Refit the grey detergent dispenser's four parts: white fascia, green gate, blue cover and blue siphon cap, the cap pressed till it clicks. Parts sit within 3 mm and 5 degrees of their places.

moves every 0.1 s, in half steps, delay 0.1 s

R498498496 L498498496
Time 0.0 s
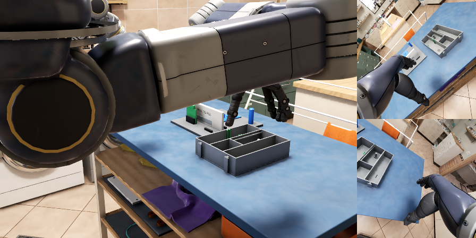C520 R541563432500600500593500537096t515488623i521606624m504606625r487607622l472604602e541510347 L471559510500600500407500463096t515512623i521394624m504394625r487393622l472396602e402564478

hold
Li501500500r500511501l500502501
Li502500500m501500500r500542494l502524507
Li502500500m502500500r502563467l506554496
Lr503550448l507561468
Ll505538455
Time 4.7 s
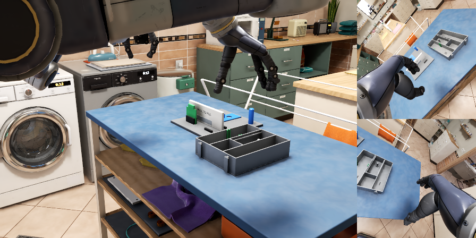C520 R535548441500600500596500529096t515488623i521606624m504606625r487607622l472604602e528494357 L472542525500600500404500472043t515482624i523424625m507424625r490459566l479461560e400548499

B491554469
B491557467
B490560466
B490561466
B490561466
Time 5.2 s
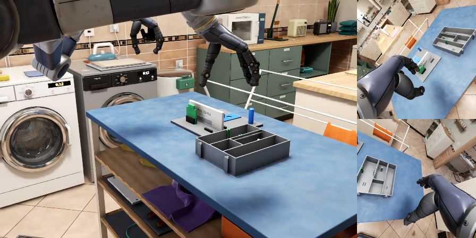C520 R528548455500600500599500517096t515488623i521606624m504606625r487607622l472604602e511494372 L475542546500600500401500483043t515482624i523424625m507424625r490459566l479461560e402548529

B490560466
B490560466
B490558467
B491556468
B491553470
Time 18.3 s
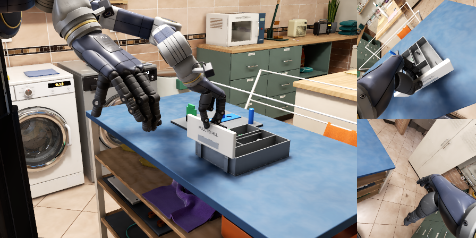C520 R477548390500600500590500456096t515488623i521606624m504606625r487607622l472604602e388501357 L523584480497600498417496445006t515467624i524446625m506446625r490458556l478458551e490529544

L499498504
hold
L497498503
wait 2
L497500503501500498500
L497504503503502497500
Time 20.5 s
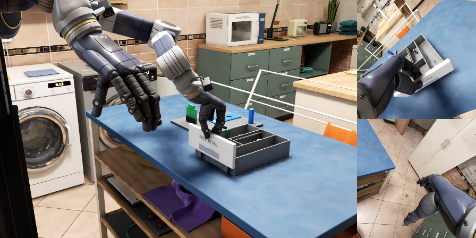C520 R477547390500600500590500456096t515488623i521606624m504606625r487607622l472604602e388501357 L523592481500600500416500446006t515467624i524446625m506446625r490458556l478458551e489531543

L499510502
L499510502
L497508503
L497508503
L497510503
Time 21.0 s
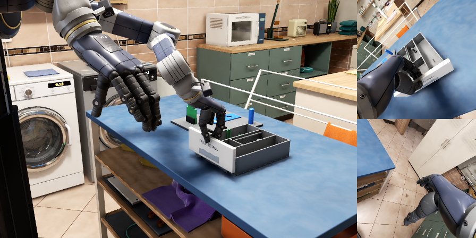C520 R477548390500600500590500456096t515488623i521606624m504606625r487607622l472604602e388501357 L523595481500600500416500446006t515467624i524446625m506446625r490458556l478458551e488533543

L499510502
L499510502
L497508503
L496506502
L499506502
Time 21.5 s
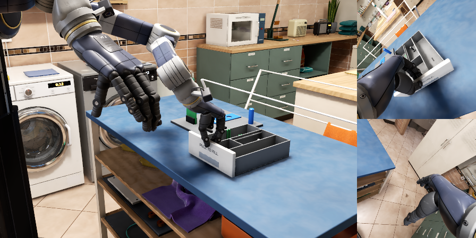C520 R477548390500600500590500456096t515488623i521606624m504606625r487607622l472604602e388501357 L523598481500600500416500446006t515467624i524446625m506446625r490458556l478458551e488535543

hold
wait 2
L497502503t500483494m500510495
L497500503t500493498i499503499m500504498
L497496503t500501500i500499500m500499500
L497490500t500502500i500498500m499498500
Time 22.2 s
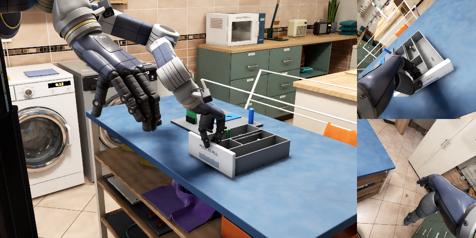C520 R477548390500600500590500456096t515488623i521606624m504606625r487607622l472604602e388501357 L523598481500600500416500446006t515468624i524446625m507447625r490458556l478458551e487535543

L499476502t500502500i500497500m499497500e507482498
L497458503t500503500i500496500m499496500
L497438510t500509500i500488500m500487500r500500503l500501503
L495428522t500513500i500484500m501482500r500501504
L492438555t500509500i500486500r500502507l501502506e499472553
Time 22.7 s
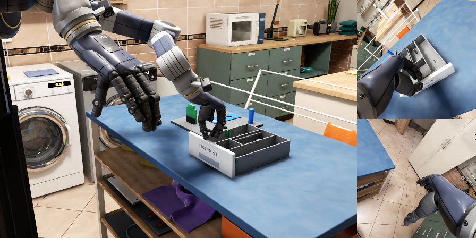C520 R477548390500600500590500456096t515488623i521606624m504606625r487607622l472604602e388501357 L523590482500600500416500446018t515473624i524440625m505440625r490458556l478458551e489531544

L488458591t500504500l500501504e486476584
L487478612r500500504l500500503e470486604
L486494620r500500502l500500502e456494606
L486500620500498500500r500500502e445494607
L484500618e436490602
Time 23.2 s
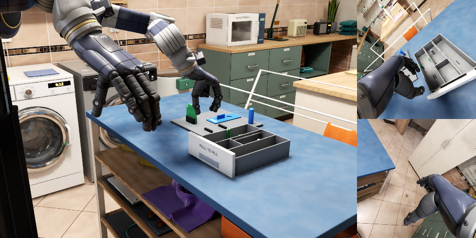C520 R477547391500600500590500456096t515488623i521606624m504606625r487607622l472604602e388501357 L520580505500600500416500446041t515482625i524426625m506425625r490459564l478460557e483526568

L486498617r500500502l500500501e425484599
L486498617e417480590
L484500618e408480583
L484500618l501501501e401482572
L486500617e401478559
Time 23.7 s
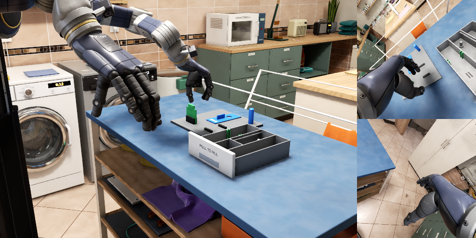C520 R477547391500600500590500456096t515488623i521606624m504606625r487607622l472604602e388501357 L517580537500600500416500445042t515482625i524426625m506425625r490459566l478460559e461521594

L487500612500498500500e401478549
L488504598e417482533
L489512578
L493520551
L497522526
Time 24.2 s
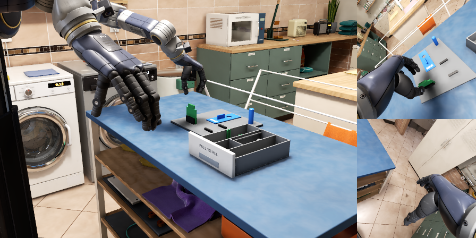C520 R477547391500600500590500456096t515488623i521606624m504606625r487607622l472604602e388501357 L513582565500600500417499445041t515482625i524426625m506425625r490459567l479461560e436517606

L497516510
hold
hold
hold
hold
hold
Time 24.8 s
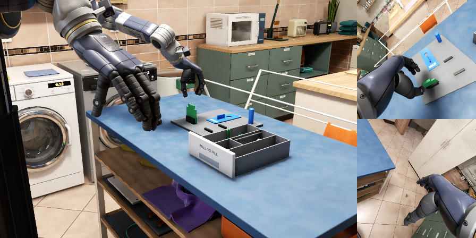C520 R477547391500600500590500456096t515488623i521606624m504606625r487607622l472604602e388501357 L513585569500600500417500445041t515482625i524426625m506425625r490459567l479461560e433518607

L498500499
hold
L498498499
L498498499
hold
L497502500t500495500i500504500m500505500
L497510500t500494500i500505500
L497520500501500498500i500505500m500505500
L498528499t500495500i500505500m500505500
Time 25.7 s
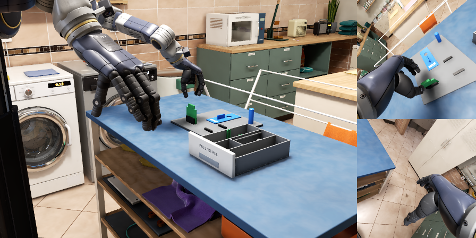C520 R477547391500600500590500456096t515488623i521606624m504606625r487607622l472604602e388501357 L513586568500600500417500445034t515478625i524429625m506429626r490459567l479461560e433519606

L498532499t500496500i500505500m500505500e507514495
L498532499t500495500i500505500m500506500
L499530502t500495500i500505500m500506500
L497524500t500495500i499505500m500506500
L497514500t500495500i499505500m500506500
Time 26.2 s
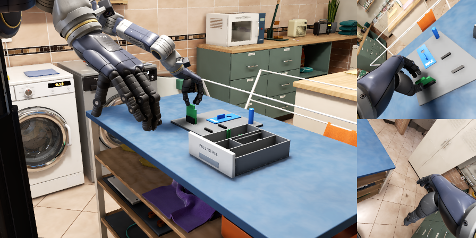C520 R477547391500600500590500456096t515488623i521606624m504606625r487607622l472604602e388501357 L513595568500600500417500445020t515471625i524436625m506437626r490459567l479461560e434524605

L497506500t500495500i500505500m500506500
Lt500495500i500505500m500506500
Lt500495500i500505500m500506500
Lt500499500i500505500m500501500
Li500506500m500500499
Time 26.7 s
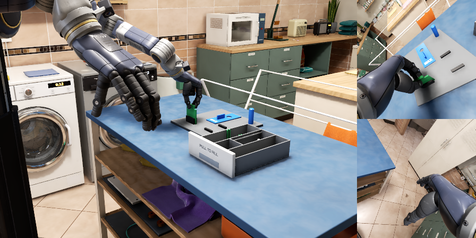C520 R477547391500600500590500456096t515488623i521606624m504606625r487607622l472604602e388501357 L513597568500600500417500445007t515465625i524443626m506444626r490459567l479461560e434525605

Lt501491497i499503498m500505497r500500499l500500499
Lt501483494i498505497m499508496r500500497l500500497
Lt502479492i498506496m499510496
Lt502481493i498508497m499509496r500500497l501500497
Lr500500497l501499497
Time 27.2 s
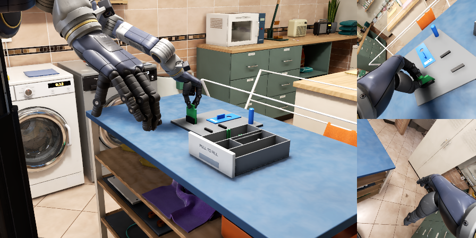C520 R477547391500600500590500456096t515488623i521606624m504606625r487607622l472604602e388501357 L513597568500600500417500445003t515464624i523445625m506446625r490460564l479461557e434525605

hold
Lr500500497l500500498
L499496502r500500497l500500498
L499482502
L497464500t502482494r500499497l500499498
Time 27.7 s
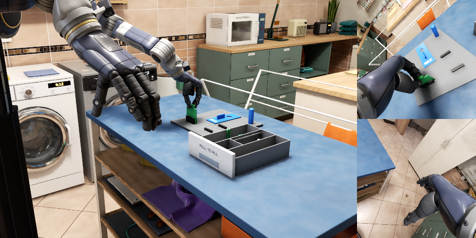C520 R477547391500600500590500456096t515488623i521606624m504606625r487607622l472604602e388501357 L513596568500600500417500445003t515464624i523445626m506446626r491460560l479461554e434525605

L498452499e502470507
L498442499e506464505
L503424493m499510495r499499499l500499499e512456504
L509414479e526452500
L528432446
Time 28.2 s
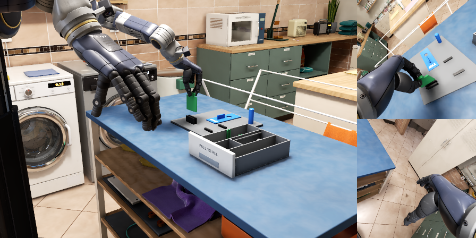C520 R477547391500600500590500456096t515488623i521606624m504606625r487607622l472604602e388501357 L514582568500600500417501445003t515463624i523445626m506446626r490459557l479459552e434517606

L547460412502500501500r500499499
L560484394e628502444
L562496388e623506430
L560498387501502498500e613510417
L558498390e601508409
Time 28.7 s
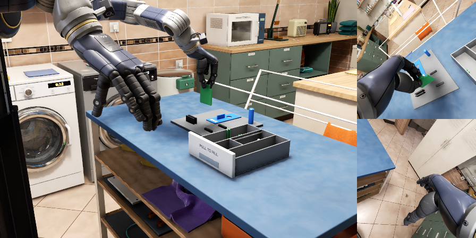C520 R478548391500600500590500456096t515488623i521606624m504606625r487607622l472604602e388501357 L527572545500600501417500445003t515464625i523445626m506446626r490458556l478459551e461514595

L557500391501500498500e589504405
L556504396e576504402
L545524413
L533544437
L518548468
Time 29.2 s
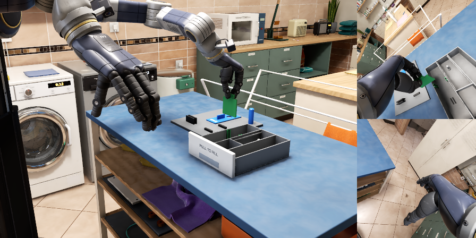C520 R477547390500600500590500456096t515488623i521606624m504606625r487607622l472604602e388501357 L542575516500600502417501445003t515464625i523445626m506446626r490458556l478459551e483516570

L505538491
L499520502
hold
hold
hold
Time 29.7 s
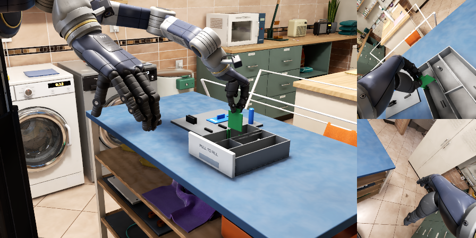C520 R477547391500600500590500456096t515488623i521606624m504606625r487607622l472604602e388501357 L545583512500600502417501445003t515464625i523445626m506446625r490458556l478459551e485521565

L499500502500502500500
L497504503503506500500
L496508505503508500500
L497510503
L497510503
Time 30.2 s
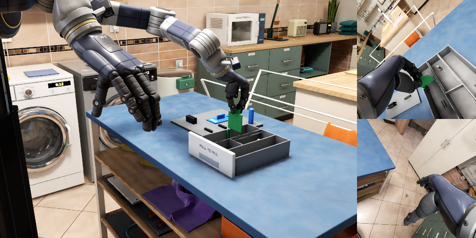C520 R477548390500600500590500456096t515488623i521606624m504606625r487607622l472604602e388501357 L545584512500600503415502447003t515464625i523445626m506446625r490458556l478459551e485521566

L499510502501500498500
L499510502
L497510500
L497510500e503496497
L499510502e503498497
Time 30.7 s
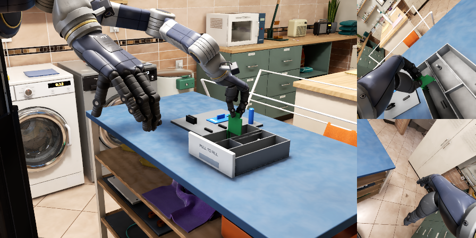C520 R477547391500600500590500456096t515488623i521606624m504606625r487607622l472604602e388501357 L545587512501600504414503449003t515464625i523445626m506446625r490458556l478459551e485523565

L499510502t501483494
L496510502
L497510503
L499510502
L499510502
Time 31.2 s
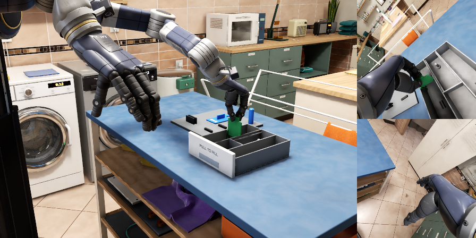C520 R477547391500600500590500456096t515488623i521606624m504606625r487607622l472604602e388501357 L545590512501600504414503449003t515464625i523445626m506446625r490458556l478459551e485523565

L497510500
L497510500
L497510500
L497510503
L497510503
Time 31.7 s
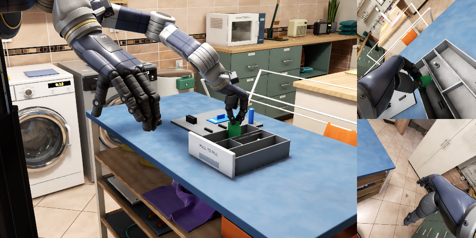C520 R477547391500600500590500456096t515488623i521606624m504606625r487607622l472604602e388501357 L545593512501600504414503449003t515464625i523445626m506446625r490458556l478459551e485525564

L499510502
L499510502
L499510502
L499510502
L497510500
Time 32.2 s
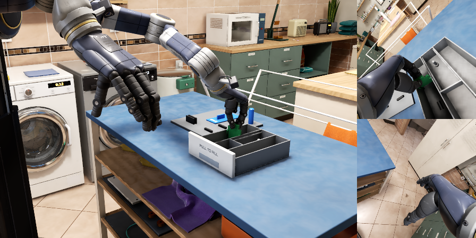C520 R477547391500600500590500456096t515488623i521606624m504606625r487607622l472604602e388501357 L545597512501600504414503449003t515464625i523445626m506446625r490458556l478459551e484527564

L497508500
L499506502
L497506503
hold
hold
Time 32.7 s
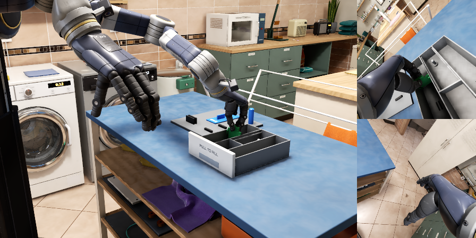C520 R477547391500600500590500456096t515488623i521606624m504606625r487607622l472604602e388501357 L545598512501600504414503449003t515464624i523445626m506446625r490458556l478459551e484528563

L499504502t500488496i499506498m499507497
L499500502t500497499i500502499m500502499
L497498503t500501500i500499500m500499500
L497492503t500502500i500497500m500498500e503490500
L496474502t500503500i500496500m500496500e506482499
L496454502500502500500t500504500i500495500m500495500r500500501e504474508
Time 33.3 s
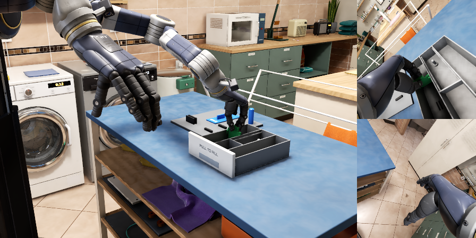C520 R477547391500600500590500456096t515488623i521606624m504606625r487607622l472604602e388501357 L545598512501600504414503449007t515466625i523444626m506445626r490458556l478459551e484527564

L498434512500512500500t500511500i500488500m500487500r500502503l501502503e496466527
L499424527499524502500t500513500i500485500m500484500r500502506l500502505e483456553
L497440564499542502500r500501504e455462587
L495464599499556502500e423468615
L494486613497564503500t500501500r500500502l500500502e403476614
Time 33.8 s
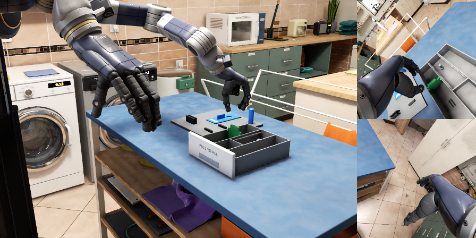C520 R477548390500600501590500456096t515488623i521606624m504606625r487607622l472604602e388501357 L545582519501600504406502465036t515479625i523428626m506428626r490459561l478461555e480518576

L493496607496566502500e406474591
L494500590497560500500r500500502l501500502e422472565
L495500576498552499500r500500502l501500502e443470542
L498498570500546500500r500500502
L499498568500544500500r500500502l500500502
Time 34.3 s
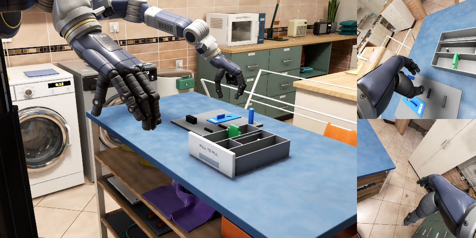C520 R477547391500600500590500456096t515488623i521606624m504606625r487607622l472604602e388501357 L543580545501600501402501521039t515480625i523426626m506426626r490459564l479461558e458510598

L497498567499544502500l500500501
L498500570499546502500e475558506
L497508580499552502500e488578493
L494522587500556503500e507568482
L493542569502552501500
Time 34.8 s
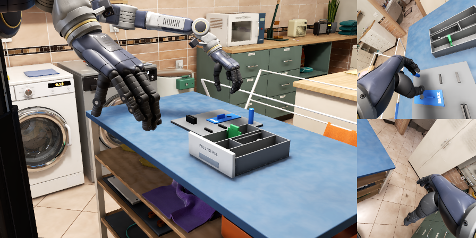C520 R477547391500600500590500456096t515488623i521606624m504606625r487607622l472604602e388501357 L544581565500600500420500560039t515480625i523426626m506426626r490459566l479461560e450521601

L497560542500542500500
L498560519500528500500
L496546505503516500500
L497524500503506500500
L497506500
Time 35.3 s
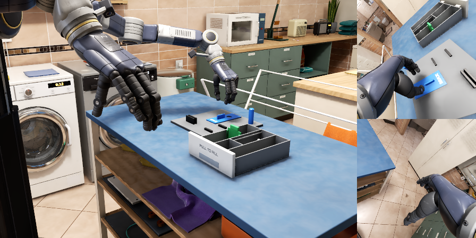C520 R477547391500600500590500456096t515488623i521606624m504606625r487607622l472604602e388501357 L543594575499600500444500583039t515480625i523426626m506426626r490459566l479461560e456531594

hold
hold
L498512499t500496500i500503500m500503500
L498524499t500494500i500506500m500506500
L498534499t500494500e506510489
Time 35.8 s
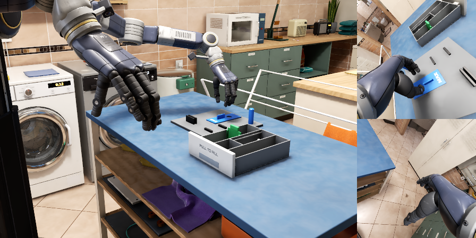C520 R477547391500600500590500456096t515488623i521606624m504606625r487607622l472604602e388501357 L543596576499600500444499583038t515479625i523427626m506427626r490459566l479461560e456532593

L499538502498500499500t500494500i500506500m500506500
L497538500t500495500i500506500m500506500
L497534500t500495500i500506500m500506500
L498526499t500495500i500506500m500506500
L498518499t500495500i500506500m500506500
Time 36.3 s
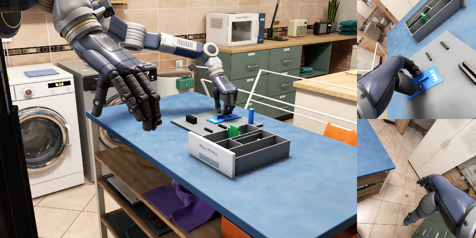C520 R477547391500600500590500456096t515488623i521606624m504606625r487607622l472604602e388501357 L543606576500600499445500583019t515470625i523436626m506436626r490459566l479461560e458536590

Lt500495500i500506500m500506500
L497500500t500494500i500506500m500506500
Lt500494500i500506500m500506500
Lt500494499i500506499m500506499
Lt501495498i499503498m500503498
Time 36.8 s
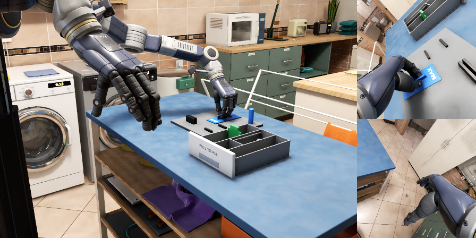C520 R477547391500600500590500456096t515488623i521606624m504606625r487607622l472604602e388501357 L543609575500600500445500583004t515463625i524445626m506445626r490459566l479461560e458538589

Lt501488495i498505497m499505496r500500498l500500498
Lt502481493i498507497m499507496r500500497l501500497
Lt502482493i498508497
Lm500508496r500500497l501499497
Li498509497r500500497
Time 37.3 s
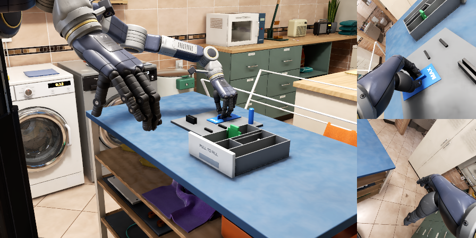C520 R477547391500600500590500456096t515488623i521606624m504606625r487607622l472604602e388501357 L543609575500600500444500583001t515462624i523445626m506446625r490459563l479461557e458538589

Ll500500498
Lr500500497l500500498
L498496499
L497480500i499509496r500499497l500499498
L497462500
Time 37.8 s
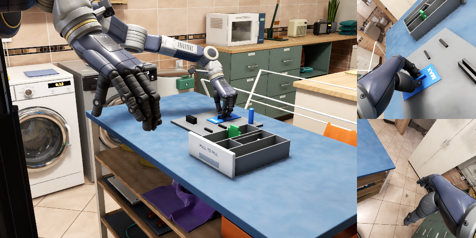C520 R477547391500600500590500456096t515488623i521606624m504606625r487607622l472604602e388501357 L543609575500600500444500583001t515462624i523446626m507446625r490460559l479460554e458538589

L497440500e494470521
L498422496i498508497r499499499l500499499e494460523
L501408483e495456522
L504406460
L509436425500502503500r500499499
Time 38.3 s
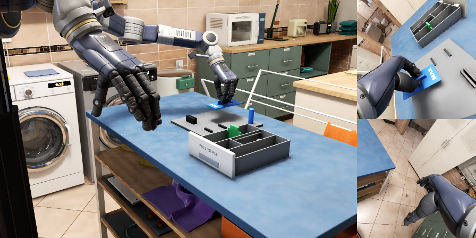C520 R477547391500600500590500456096t515488623i521606624m504606625r487607622l472604602e388501357 L543592574500600500445500583001t515462624i524446625m507446625r490458557l478459552e456529595

L516474394502502504500e534484484
L518494381e539488477
L518498381500500503500e545492470
L516498382500502503500e549496462
L516498382500502503500e551492456
